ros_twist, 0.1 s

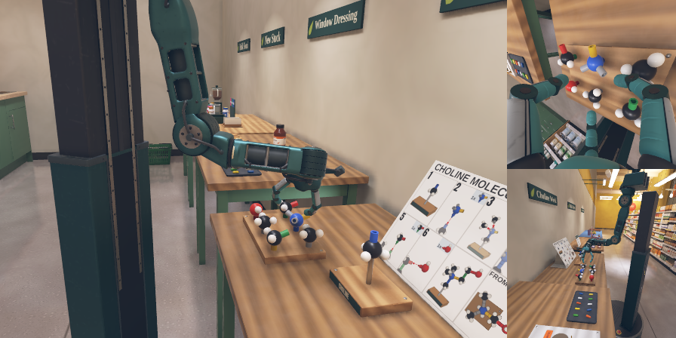R 324 227 142, -29 51 -81, -8 -86 -51, 80, tips 0 -49 153, 41 24 153, -41 24 153. Base. Camera 497 -741 489, -28 92 -26, 95 30 2

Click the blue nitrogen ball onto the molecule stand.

twist: {linear: {x: 0.000, y: 0.000, z: 0.000}, angular: {x: 0.00, y: 0.00, z: 0.00}}
gripper: {position: 0.080}
thumb: {thumb_x: 0.000, thumb_y: 0.000, thumb_z: 0.000}
index: {index_x: 0.000, index_y: 0.000, index_z: 0.000}
middle: {middle_x: 0.000, middle_y: 0.000, middle_z: 0.000}
cmd_vel: {linear: {x: 0.123, y: 0.001}, angular: {z: 0.27}}
